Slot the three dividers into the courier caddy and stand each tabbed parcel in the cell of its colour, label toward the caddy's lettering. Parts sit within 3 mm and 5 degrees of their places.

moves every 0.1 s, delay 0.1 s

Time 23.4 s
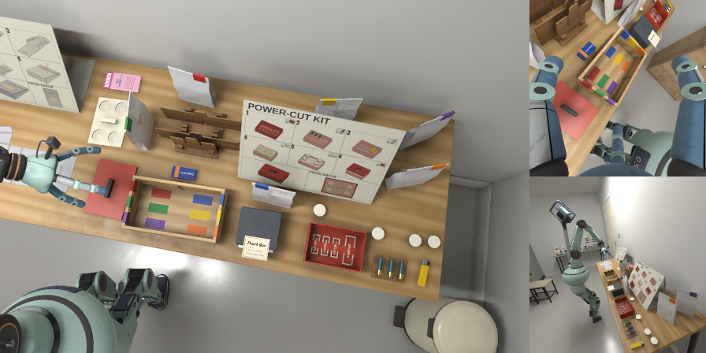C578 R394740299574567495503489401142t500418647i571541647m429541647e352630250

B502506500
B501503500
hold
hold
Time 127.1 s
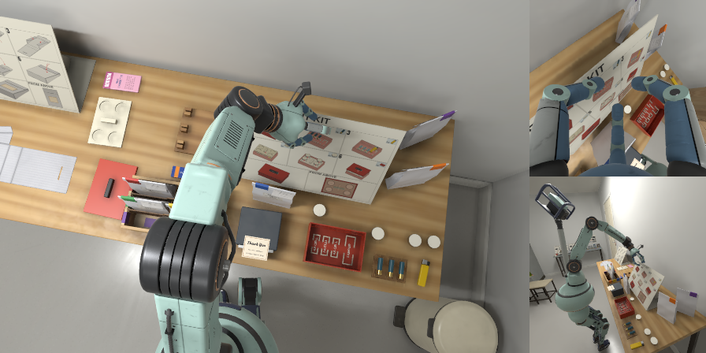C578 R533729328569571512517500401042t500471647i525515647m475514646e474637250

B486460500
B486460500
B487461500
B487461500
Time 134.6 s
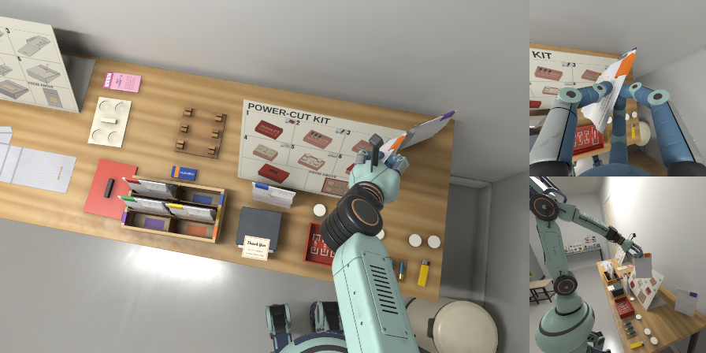C578 R561698299545566561581499442005t500484647i507505645m496506646e539620183

R471502492504481498500
R472502492503481498500
R471502492502481498500
R469502492502481499500
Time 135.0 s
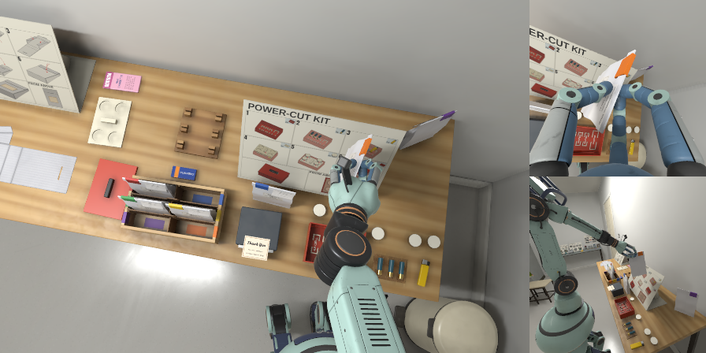C578 R548699296528561574594497467005t500484647i507505645m496506646e540620174

R469503492502481500500
R467503492501480501500
R465502491500480501500
R464502491500481500500
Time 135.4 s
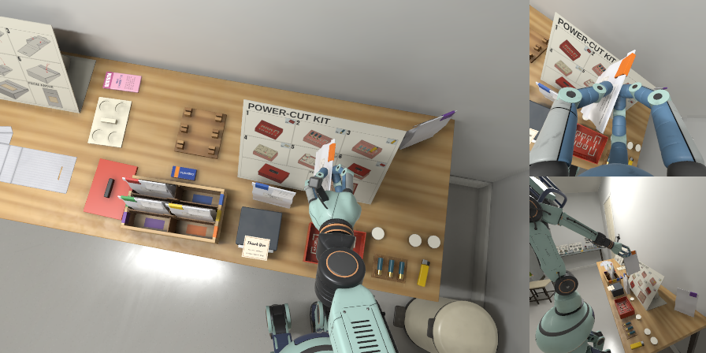C578 R533700293506559581600497495005t500484647i507505645m496506646e542621168

R465502492500481500500
R465503492500480500500
R464502492500480500500
R464502492500480501500m511489491
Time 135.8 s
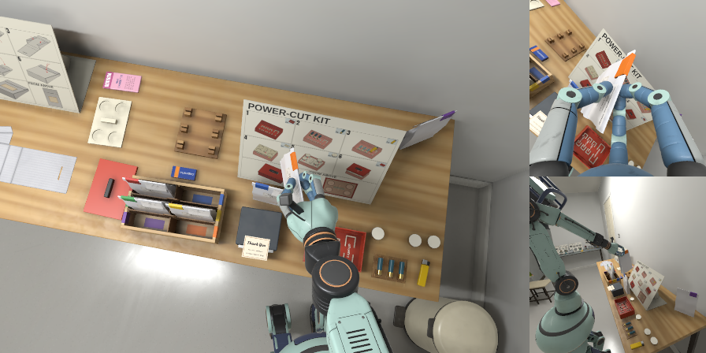C578 R517701289483559579597496524005t500484647i507505645m496506646e543621166

R464502493500480501500
R465501493499480501500
R467501493498480500500
R470502494498481499500
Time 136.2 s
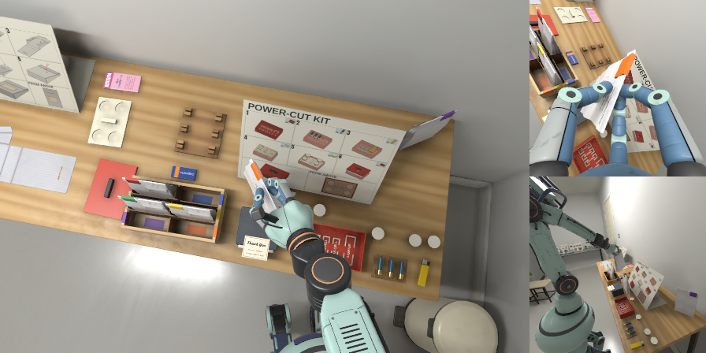C578 R500702285460559570586496551005t500484647i507505645m496506646e543621169

R471501495499481499500
R471501495498481498500
R472501495498480497500
R472501495498481497500
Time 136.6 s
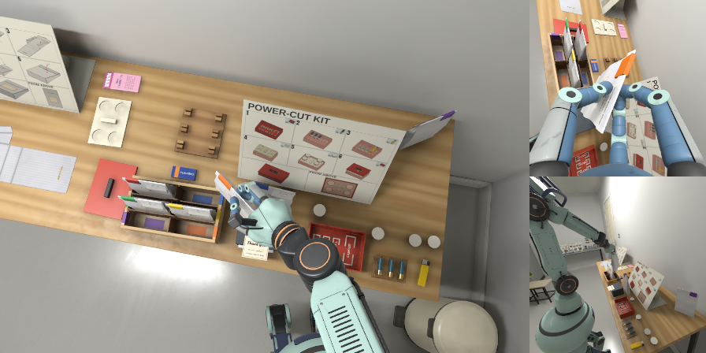C578 R487702282444562555568496573005t500484647i507505645m496506646e542620175

R471501494498481497500
R469501494498481497500
R466502494498481498500
R461505492499481498500
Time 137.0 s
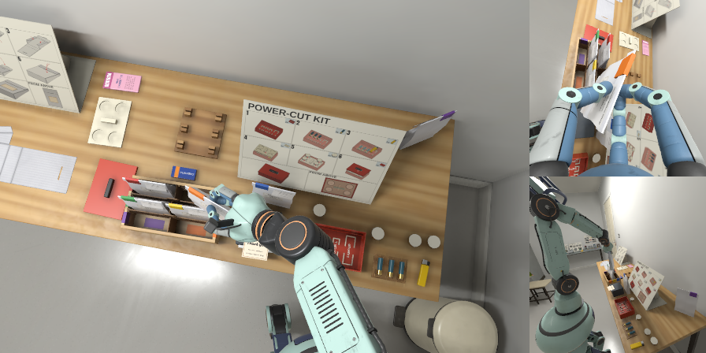C578 R474703279435567536544495590005t500484647i507505645m496506646e540620185

R458511491500481498500
R461523492499485499500
R468536493498490499500
R483545496499495499500
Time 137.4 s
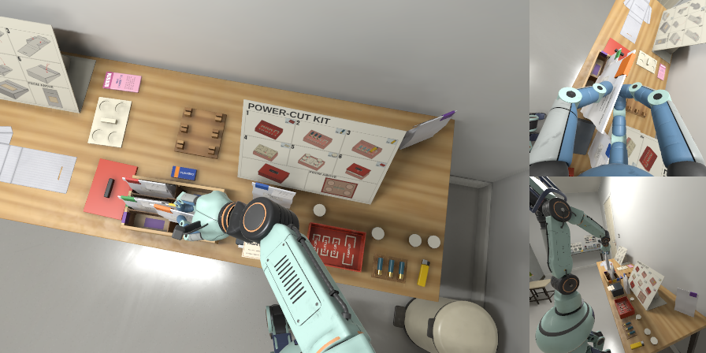C578 R456709275430569516519496598005t500484647i507505645m496506646e534623198

R495548499
R501541500
R502530500
R501516500500500500500
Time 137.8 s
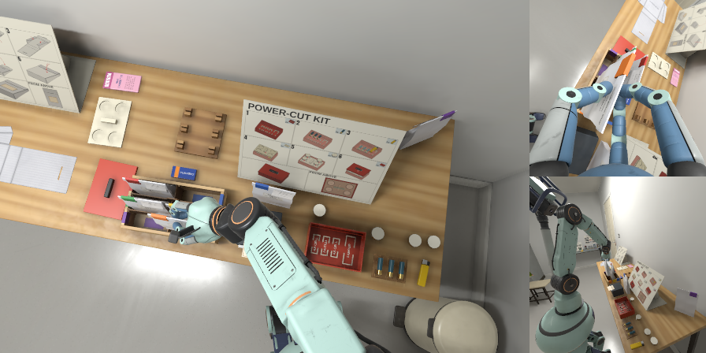C578 R452728274430570513514497599005t500484647i507505645m496506646e528627210

hold
hold
hold
hold
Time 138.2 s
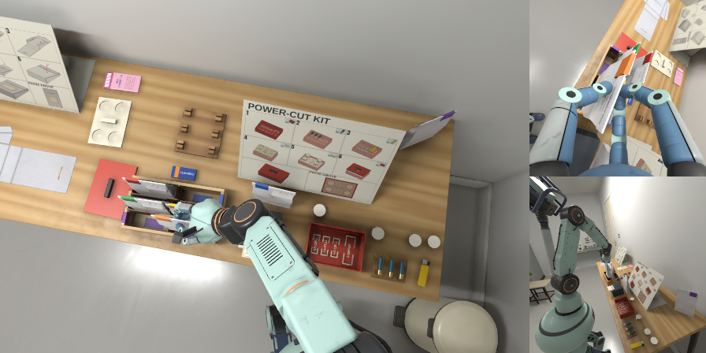C578 R452732274430570512514497599005t500484647i507505645m496506646e526628212

hold
R499503500500499501500m510488491
R498506501500497502500
R498510501
R500514501
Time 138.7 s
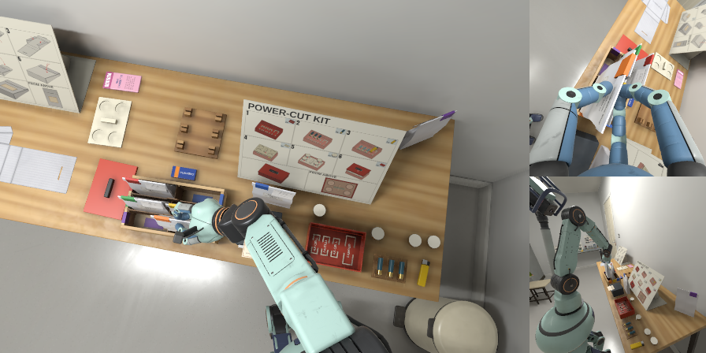C578 R451734274428569511512497599005t500484647i507505645m496505646e526629214

R501522500
R500531500
R500537500
R501540500
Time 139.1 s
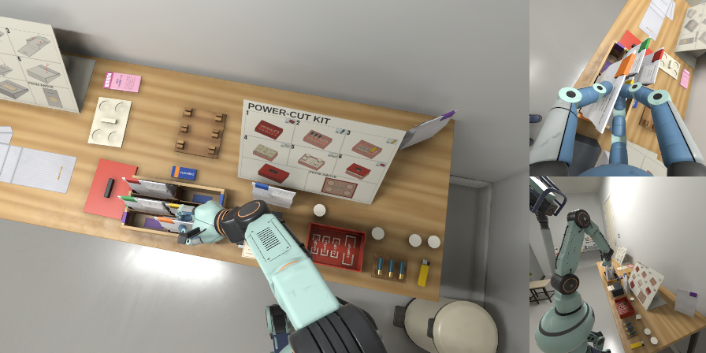C578 R451745274428569510512497599005t500484647i507505645m496505646e523632220

R502534500
R501525500
R500517499
R500510499
